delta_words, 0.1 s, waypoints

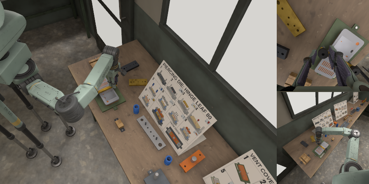R -121 997 763, 0 100 0, -46 0 -89, 37. Base. Camera 1892, 2 82 57, 100 -3 0

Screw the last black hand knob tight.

R left 1 away 1 ccw 38 B500500500
